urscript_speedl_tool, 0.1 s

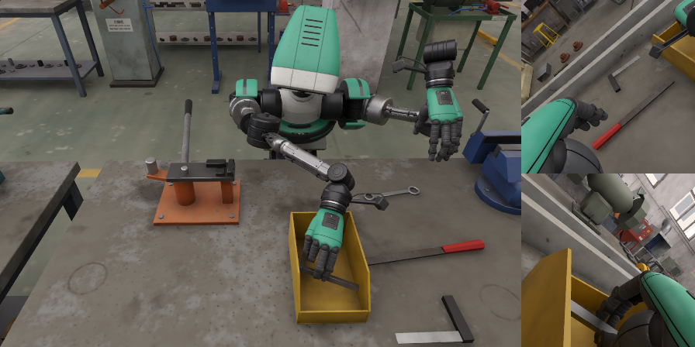R 137 643 433, -22 91 -36, -26 -41 -87, 6, tips 15 36 124, 24 57 125, 6 57 125, -10 43 56, -22 42 51. L 421 477 703, 0 100 0, -2 0 100, 96, tips 15 12 123, 21 -106 124, 4 -106 125, -13 -107 122, -28 -104 102. Camera 707, 0 64 77, 100 0 0

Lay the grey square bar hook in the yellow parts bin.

speedl(in_tool([0.008, -0.012, 0.042, 0.09, 0.03, -0.02]), a=5) # right
rq_move(255) # right
set_thumb([0.000, 0.000, 0.000]) # right
set_index([0.000, 0.000, 0.000]) # right
set_middle([0.000, 0.000, 0.000]) # right
set_ring([0.000, 0.000, 0.000]) # right
set_little([0.000, 0.000, 0.000]) # right
speedl(in_tool([0.000, 0.000, 0.000, 0.00, 0.00, 0.00]), a=5) # left
rq_move(0) # left
set_thumb([0.000, 0.000, 0.000]) # left
set_index([0.000, 0.000, 0.000]) # left
set_middle([0.000, 0.000, 0.000]) # left
set_ring([0.000, 0.000, 0.000]) # left
set_little([0.000, 0.000, 0.000]) # left
